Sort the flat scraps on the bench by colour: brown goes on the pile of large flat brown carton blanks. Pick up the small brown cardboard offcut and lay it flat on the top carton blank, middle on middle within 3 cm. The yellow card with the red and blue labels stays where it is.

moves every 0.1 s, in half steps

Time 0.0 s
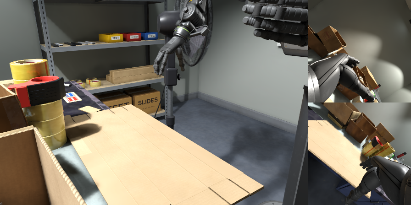C519 R517543455500600500415500448081t513490603i518589604m503590605r489590602l476588586e560444511 L540496340415483549551496586081t513510603i518411604m503410605r489410602l476412586e628562364

R503498500 L503498500
Rm500499500
Ri498500500m500484499r500491501l500498501
Ri496500500m500463488r500464495l502480506
Ri496500500m501453468r502446473l505455497
Ri497500500m502465463r502457456l506449473
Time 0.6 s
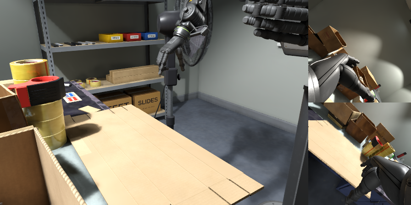C519 R517543455500600500415500448065t513490603i514589604m504545584r490542587l479554589e560443511 L540496340415483549551496586081t513510603i518411604m503410605r489410602l476412586e628562364

Rl503468461
Rl502490471
Rm500499494l500500486
Rr500500496l501500495
R490492500503504500500t500506501i500495501m500500497
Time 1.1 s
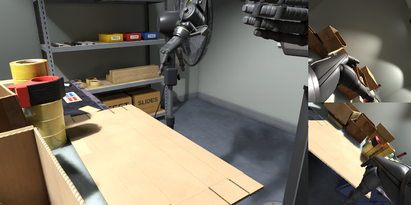C519 R517543455500600500414500448060t513490603i513589604m505536563r491533557l482533551e560443511 L540496340415483549551496586081t513510603i518411604m503410605r489410602l476412586e628562364

R472484501507510500500t500509499i500490498
R447472501512518501500t500510502i500491502m500500499r500501498l500500499 L504500498
R423462500515522503500t500520502i500481502m500500498r500500498l500500498e472454427
R406454500520522510500t500502498i500499498m500500499r500500499l500500499e471464434
R393446501523518519500t500507500i500493499r500500499e472484454
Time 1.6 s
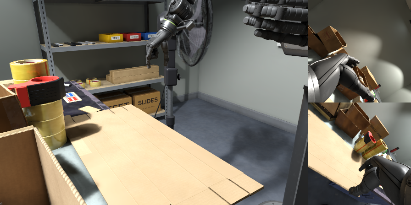C519 R502536455498599511408503460036t513506605i513572605m505536561r491533555l482533549e556436500 L540496340415483549551496586081t513510603i518411604m503410605r489410602l476412586e628562364

R392442505527512527500t501512499i501488498m500500498r500500498l500501498e474504478
R393440511528506533500t500494497i500506498m500500501r500500501l500500501e476508482
R395438517531500535500t500497499i500504499m500500501r500500501l500500501e478504479
R393436523531496535500t500501500i500499500m500500499r500501499l500500499e480500473
R393436531528490536500t497494499i499506499m500500501r500501500l500500501e483504485
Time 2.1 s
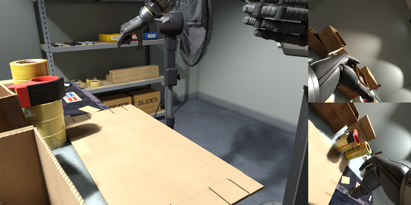C519 R477523459476592531408489461032t513508604i513570604m505537561r492534554l482533549e551435494 L540496340415483549551496586081t513510603i518411604m503410605r489410602l476412586e628563364

R392440542522486534500r500500501e485514504
R391450554510484527500t498492498e487524518
R388464564498482513500i500503499
R393486568486482499500
R401508566476480489500
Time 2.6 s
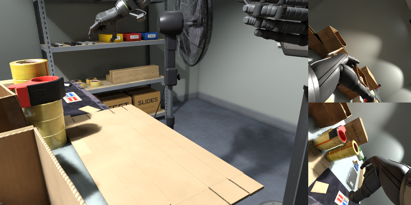C519 R452516471463588529415480451045t511500602i512579602m505536563r492534556l482533550e547439493 L540496340415483549551496586081t513510603i518411604m503410605r489410602l476412586e628563364

R417528558469480485500
R436542547467482483500t501500499
R457548535473484485500t502500499
R475550527478488489500
R490538517486494492500
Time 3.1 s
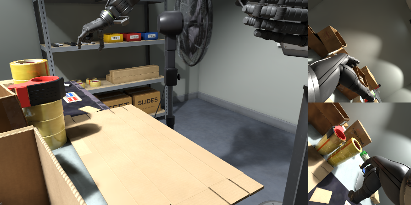C519 R440526478472596506419479445045t512500601i512579602m505536563r492534556l482533550e535449487 L540496340415483549551496586081t513510603i518411604m503410605r489410602l476412586e628563364

R498520509492498497500
hold
hold
R503498500
hold
hold
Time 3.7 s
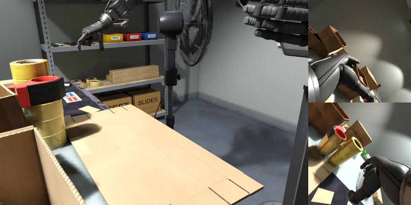C519 R440528479473596504419479445045t513500601i512579602m505536563r492534556l482533550e533452487 L540496340415483549551496586081t513510603i518411604m503410605r489410602l476412586e628563364

R503504500 L503506500
R503514500e499520504 L503516500e499516502
R503528500e498534503 L503530500e499530502
R503540500e499546502 L503542500e497544500
R503550500e497554500 L503552500e503550500
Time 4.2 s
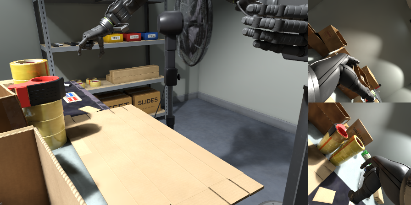C519 R440532479473596504419479445045t513500601i512579602m505536563r492534556l482533550e533456488 L540500340415483549551496586081t513510603i518411604m503410605r489410602l476412586e629567365

R504558498e496560502 L503560500e509554502
R504558498e496560502 L503560500e509554502
R503552500e497556500 L503554500e502552501
R503548500e497554498 L503550500e497550500
R503548500e497554498 L504550498e497550500
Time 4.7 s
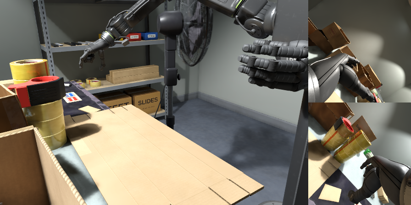C519 R440545479473596504419479445045t513500601i512579602m505536563r492534556l482533550e533468489 L540513340415483549551496586081t513510603i518411604m503410605r489410602l476412586e630578365

R503550500e497554498 L504550498e500552500
R504548501e498552499 L503548500e498550499
R504548501e498552499 L503550500e498550499
R503548500e498554499 L503550500e498552499
R503550500e497556498 L503552500e500552500
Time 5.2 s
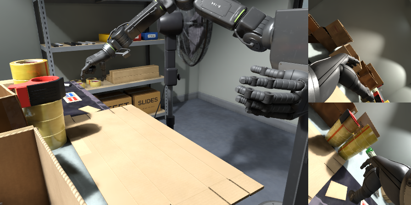C519 R440556479473596504419479445045t513500601i512579602m505536563r492534556l482533550e533480489 L540524340415483549551496586081t513510603i518411604m503410605r489410602l476412586e630590365

R503546500e498552496 L503548500e496550499
R503548500e497554498 L503550500e497550500
R504546498e498552499 L503548500e496550499
R503548500e498554499 L503550500e498552499
R503548500e497554498 L503550500e497552498
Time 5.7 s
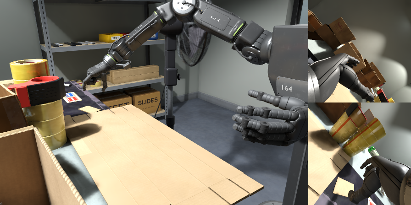C519 R440567479473596504419479445045t513500601i512579602m505536563r492534556l482533550e533491489 L540535340415483549551496586081t513510603i518411604m503410605r489410602l476412586e630601365

R503550500e497556498 L503552500e498552499
R503548500e498554496 L501548498e496552499
R503540500e499548494 L501540498e488548499
R503526500e500536493 L504528498e487538498
hold
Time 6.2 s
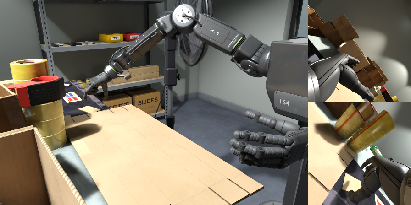C519 R440577479473596504419479445045t513500601i512579602m505536563r492534556l482533550e533501488 L540545340415483549551496586081t513510603i518411604m503410605r489410602l476412586e628611364

hold
R503500500 L503500500
hold
hold
hold
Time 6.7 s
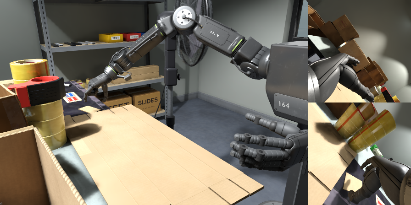C519 R440577479473596504419479445045t513500601i512579602m505536563r492534556l482533550e533502488 L540546340415483549551496586081t513510603i518411604m503410605r489410602l476412586e628612364

hold
R501500498500500497500 L503500500
R497502500498500493500
R494506501498500489500
R493508502498500486500
R493508502498500486500
